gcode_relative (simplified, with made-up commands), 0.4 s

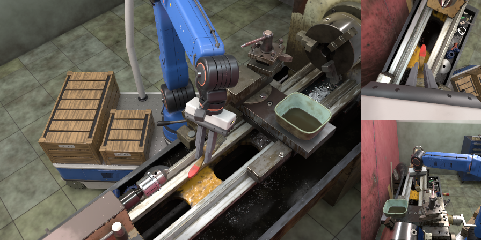R 427 -615 317, -15 -27 -95, -88 48 0, 18. Camera 494 -1199 1187, -13 63 -76, 99 9 -9

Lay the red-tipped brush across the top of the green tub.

G91 G1 X29.2 Y20.7 Z26.9 A0.1 B0.1 C8.4 S0.3
